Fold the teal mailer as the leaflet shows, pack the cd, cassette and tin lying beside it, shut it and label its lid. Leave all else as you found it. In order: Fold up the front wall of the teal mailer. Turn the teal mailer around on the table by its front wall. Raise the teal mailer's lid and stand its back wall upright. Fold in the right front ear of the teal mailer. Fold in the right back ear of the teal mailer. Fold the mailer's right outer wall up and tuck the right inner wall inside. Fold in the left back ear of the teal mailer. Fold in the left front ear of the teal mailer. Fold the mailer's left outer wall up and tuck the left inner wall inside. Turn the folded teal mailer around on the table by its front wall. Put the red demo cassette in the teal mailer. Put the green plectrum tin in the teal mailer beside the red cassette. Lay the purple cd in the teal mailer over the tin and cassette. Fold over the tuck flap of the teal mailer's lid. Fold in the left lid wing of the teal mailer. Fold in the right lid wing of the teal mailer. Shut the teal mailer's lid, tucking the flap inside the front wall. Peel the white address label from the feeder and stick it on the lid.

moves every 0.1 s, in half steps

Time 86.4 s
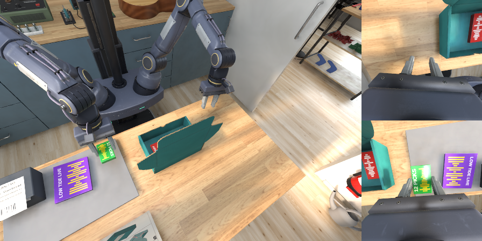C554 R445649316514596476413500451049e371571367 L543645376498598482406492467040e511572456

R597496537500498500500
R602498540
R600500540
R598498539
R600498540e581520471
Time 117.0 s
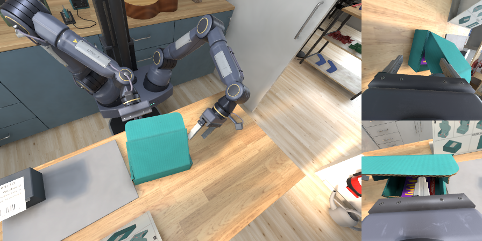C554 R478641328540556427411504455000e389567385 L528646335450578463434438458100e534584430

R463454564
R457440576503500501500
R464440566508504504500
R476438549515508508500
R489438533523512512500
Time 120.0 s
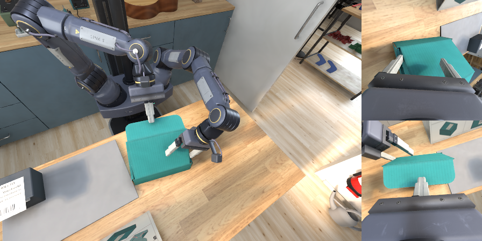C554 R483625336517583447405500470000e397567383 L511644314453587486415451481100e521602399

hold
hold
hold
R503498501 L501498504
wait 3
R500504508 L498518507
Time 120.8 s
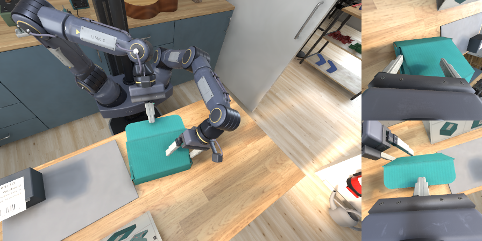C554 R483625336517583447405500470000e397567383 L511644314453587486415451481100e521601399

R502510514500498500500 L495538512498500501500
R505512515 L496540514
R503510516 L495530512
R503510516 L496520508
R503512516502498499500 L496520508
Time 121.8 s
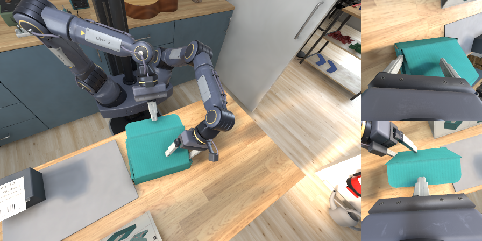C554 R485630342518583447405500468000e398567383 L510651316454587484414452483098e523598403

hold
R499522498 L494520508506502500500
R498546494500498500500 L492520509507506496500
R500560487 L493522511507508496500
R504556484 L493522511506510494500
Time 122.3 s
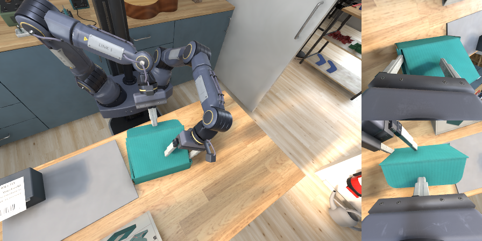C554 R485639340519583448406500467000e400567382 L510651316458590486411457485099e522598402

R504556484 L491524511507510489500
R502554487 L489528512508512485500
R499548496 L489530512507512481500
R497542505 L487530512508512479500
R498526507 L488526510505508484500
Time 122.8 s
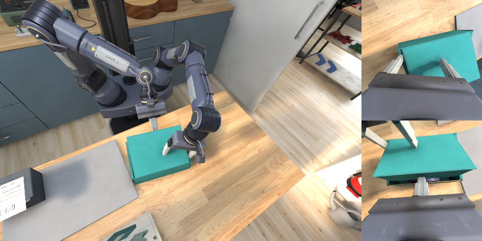C554 R485652340518583448406500467000e405568379 L509654318474596492404473493099e516596400

R499514504 L490524507506506492500
hold
hold
hold
R484486515500498500500 L489520505504500499500
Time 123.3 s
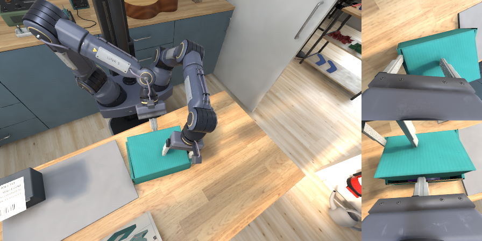C554 R485653340518583448406500467000e406568379 L509654318477597494403477495099e515596400

R468474531504498499500 L490522507504500492500
R463464530508496498500 L490524507503500491500
R468464518511494496500 L490524507503500491500
R481468493512494498500 L492526507503500491500
R492478473512494498500 L492526507503500491500
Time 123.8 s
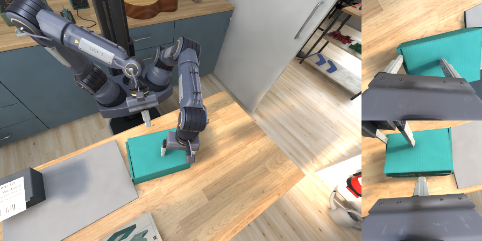C554 R478645343522587456407505463000e393567384 L508656319489599494401489495100e511594400

R505498461508496500500 L492526507505500490500
R510516459504498499500 L494526506506500492500
R513532467
R507544477 L494520506503498501500
R503546491500500500500
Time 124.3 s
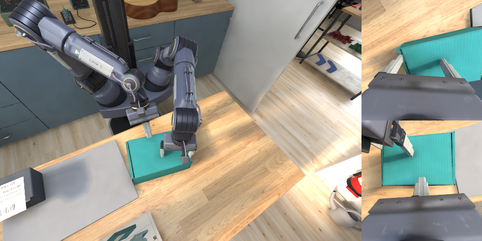C554 R480652335523588459408506462000e397568379 L508657319496600495400496496100e508593400

R502542499 L496514508502498506460
R501526502 L507484517502496506460
L520452531502494506500
L534432548499488504500
L537438564497486503500
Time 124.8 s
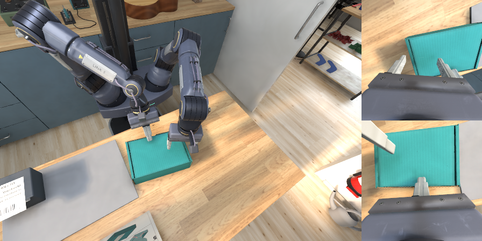C554 R480657335523588459408506461000e400569378 L513648326494600495401493490077e510588406

L539450578494482502500
R496492501 L540458588494478502500
R484464495499500504500 L540464590496478501480
R468438485499502509526 L541464592496478501500
R447438470500502519500 L539464593494478502500
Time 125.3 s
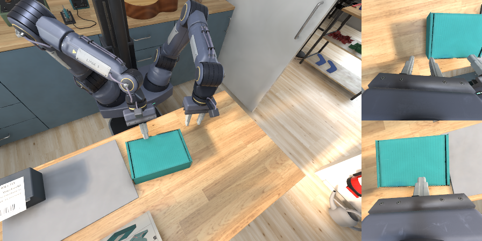C554 R476649333519589458408502462000e396568380 L524637348494599488404491472040e516574430

R432456456498504528500 L538464591494478502500
R419472441497504537500 L540464590494478502500
R413484437497504539500 L540466588496478501500
R408486434496504541500 L540466590496478501500
R407484435497506543500 L537468585497480503500
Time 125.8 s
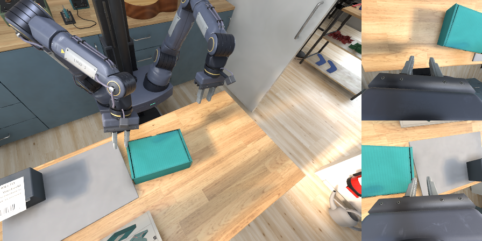C554 R454642316488589456411471465026e395569379 L535628372495598482412487454040e516568456

R406484433497506543500 L523478556496488501500
R408484432497506543500
R408484432497504543500
R408482434497504543500
R411480435497504543500 L499498503
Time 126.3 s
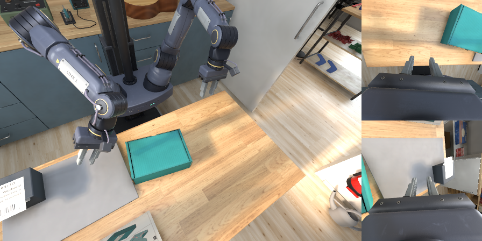C554 R430638299453577456427438469026e399571373 L537627376496598481414487451040e515567462

R411480435495504544500
R410480434495504544500
R411484435495504539500e514520464
R418498437498504534500
R428514443498502526500
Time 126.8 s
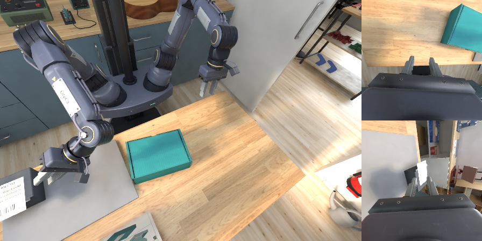C554 R408636281429555457452416473026e403575365 L537626376496598481414487451040e515567463

R440534449496502516500
R449546457498500507500
R470536472499500503500
R486518488
R495506497
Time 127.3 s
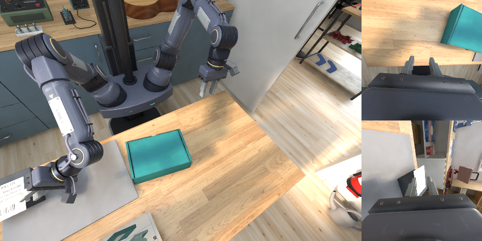C554 R398644273425550457457414475026e405580358 L537626376496598481414487451040e515567463

hold
hold
hold
R498516501491498518500
R496534499481498533500
R493544498477498541500
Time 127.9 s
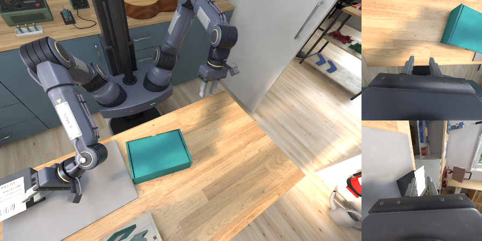C554 R398647273421539453467408480026e409582356 L537626376496598481414487451040e515567463

R488538495476498539500
R481532491478500532500
R473524487484500524500
R466514485492500515500
R467506483496500508474
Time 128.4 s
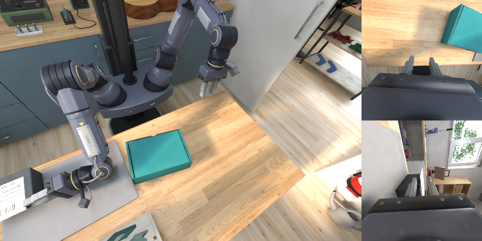C554 R392655270414509449492400495026e419592348 L537626376496598481414487451040e515567463

R478502490497500503500
hold
R499498503
hold
hold
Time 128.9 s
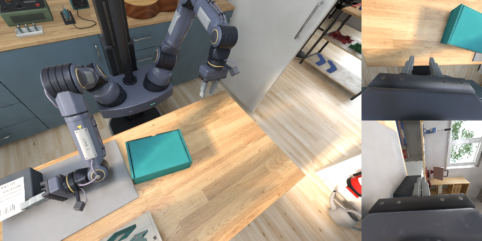C554 R390656268414507449494400496000e418593347 L537626376496598481414487451040e515567463

hold
hold
R501494502
R503472503
R507446502500498500500
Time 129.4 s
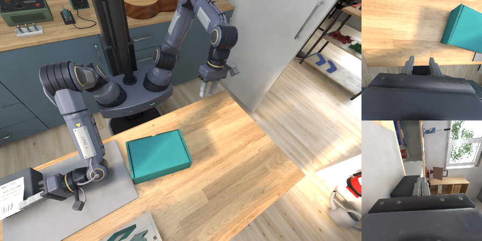C554 R390652268415507449494400496000e418592348 L536626376496598481414487451040e515567463

R516432497503492497500
R522432489506482494500e465456536
R532442475511468488500
R544448466516456483500
R560458465519448481500
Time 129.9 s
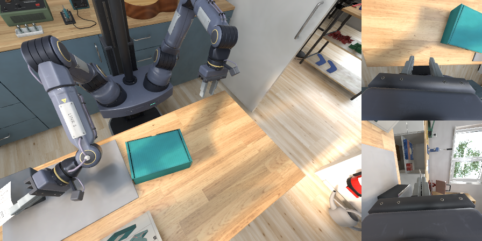C554 R399637262432521430486402484000e408580358 L537626376496598481414487451040e515567463

R572462469522442483500
R581470479522438485500
R585476490521436487500
R591480503522436491500
R592484513521436494500
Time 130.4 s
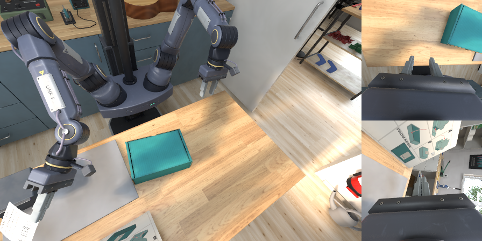C554 R421630259482543412493410458000e395573370 L537626376496598481414487451040e515567463

R596486525518434497500
R590490535515434500500
R588492542511436501500
R583494544508440500500e463504507
R575498546504444499500e459510496
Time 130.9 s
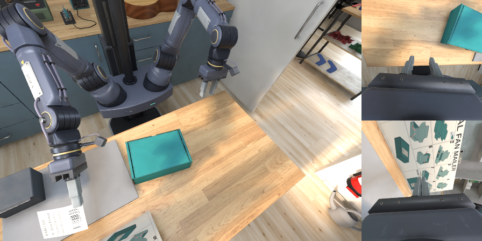C554 R445628268531552421519415451000e386571376 L537626376496598481414487451040e515567463

R567500546499448498500e455516491
R563502549497450499500e455520483
R565506555497448497500e448530474
R564506560494446495500e443540463
R567510569493442492500e430558450
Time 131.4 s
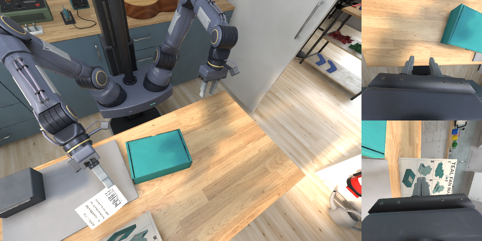C554 R462629282565548442536412468000e373577371 L537626376496598481414487451040e515567463

R566512578492438488500e421582434
R563514589492436481500e414612420 L486504481502502499496
R557514597491434478500 L461510447503506497500
R546516601492434475500 L440514420502508493500
R532522605496436474500 L434514416502510493500
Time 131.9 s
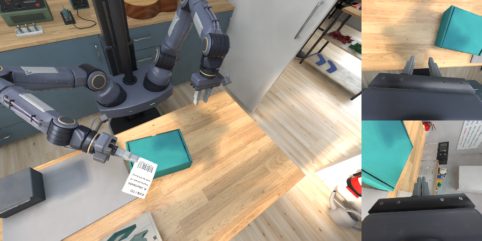C554 R476633305594531485530405494000e354606353 L528629364498598483411490455036e515567454

R521526609497438471500 L434514416502510493500
R511528610499440471500 L436516415502510493500
R500534596502448474500e505670463 L436516415502510493500
R496542576503458482500e514656477 L436514415502510493500
R496550549501472491500e517614488 L437516417502508493500e468528409
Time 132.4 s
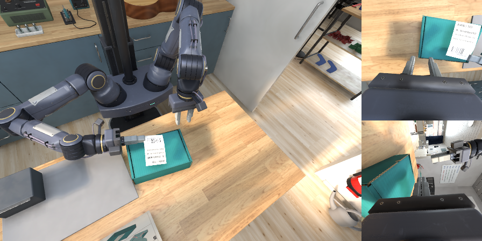C554 R477641328595509528509400502000e350649342 L511633341503599486407497463036e510571431

R499552530499484498500e513574496 L435518420501508496500e462538411
R498552513499492504500e507550502 L436528421501508496500e460548412
R497544505497498505500 L435532424501506496500
R499532503497500505500 L439540431
R501516504 L442542441
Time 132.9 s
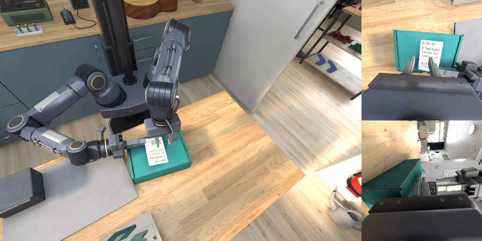C554 R477653330594512533511401504000e352661342 L494642321505599487406501467036e500583408

L454536453
L473522473
L489508491
hold
hold
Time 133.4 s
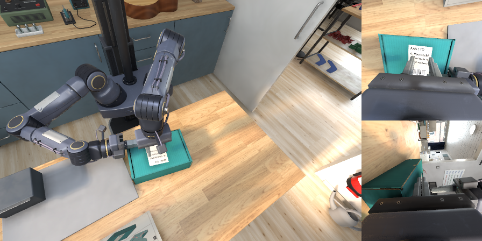C554 R477653331594512533512401504000e352661342 L488646315505599487406501467036e495588401

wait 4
L503498503
hold
R501498502
hold
hold
R491498499500498500500 L499528503
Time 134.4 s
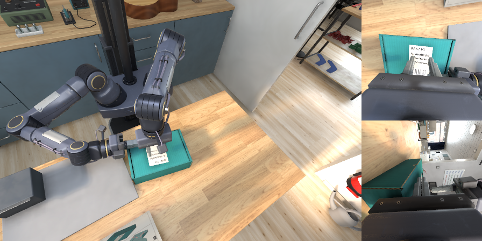C554 R477653330594512533512401504000e352661342 L489646315505599487406501467036e496588401

R484498496 L497556505500498500500
R486498496 L499562504500496500500
L499546504
L501526504
L501512504
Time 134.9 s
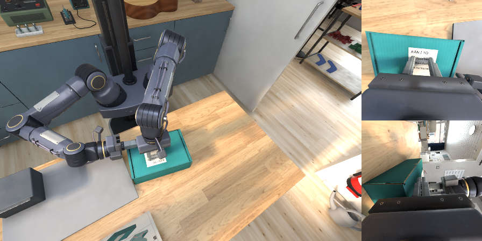C554 R474653329593512534512401504000e351661343 L488657316505599486406500466036e496589401

hold
hold
R501498504500498500510
hold
hold
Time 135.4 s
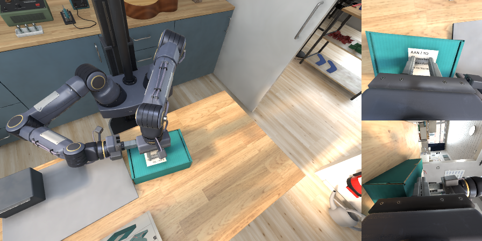C554 R474653329593512534512401504000e351661343 L488657316505599486406500465036e496589401

hold
hold
hold
hold
hold
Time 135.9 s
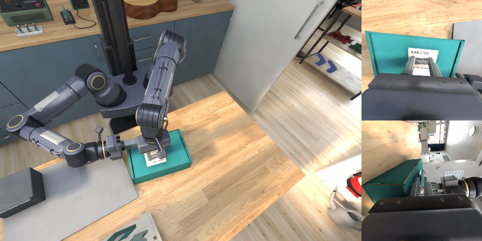C554 R474653330593512535512401504010e351661343 L488657316505599486406500465036e496589401

R499498509
R493498525
R487496540
R484496543
R466488533 L500502506
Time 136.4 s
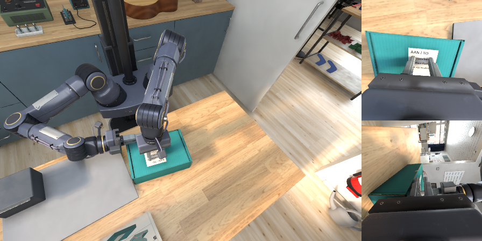C554 R472653336593512534512401504010e347661346 L488657316505599486406500465036e496589401

R434472516 L496488516
R408462499500500500530 L491480532
R400460487 L485476546
R399462477 L482488551
R396462469 L484502549
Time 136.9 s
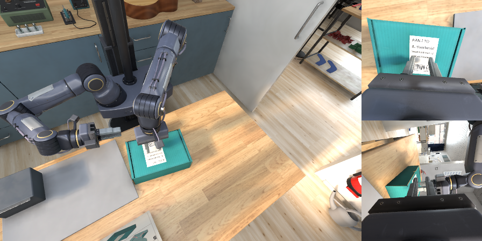C554 R450644335593512534512401504027e334658359 L485654324505599487406500466036e496582408

R398464467 L488514537
R400466466 L493522523
R421472474 L501504518
R460484487 L512462519501498502500
L530436528499496503504
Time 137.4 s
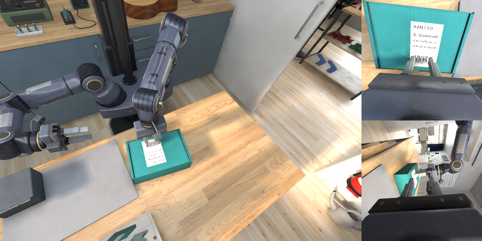C554 R428637328593512534512401504040e329656366 L484654330505599487406500465036e497579413

L545442543497496503500
L557456556497496505500
L566462563499494504500
L568468565499492504500
L569470567499492504500
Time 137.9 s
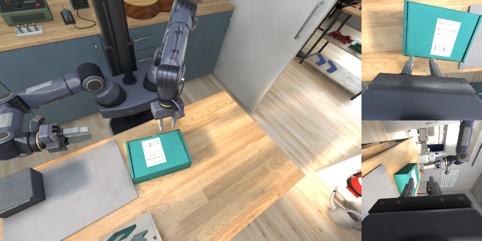C554 R428637327593512534512401504040e329656366 L499642344502599485408496460040e506571430

L569470567497492505500
L569470567497494505500
L569468567499494504500
L569468567499492504500
L569470567497492505500
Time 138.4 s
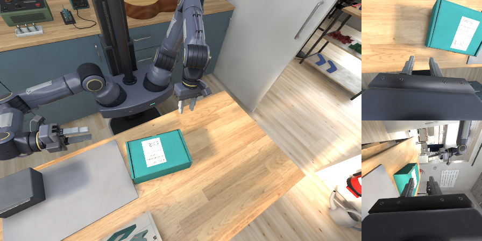C554 R428637327593512534511401504040e329656366 L517634361499599483411491455040e513568449

L571470568497492505500
L568472563499494504500
L563472560499494503500
L551476549499494503500
L528486529
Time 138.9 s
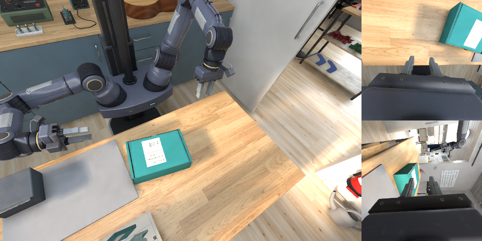C554 R428637328593512534512401504040e329656366 L534627377496598481415487450040e514567463

L512494511
L504498505500500500500
hold
hold
hold
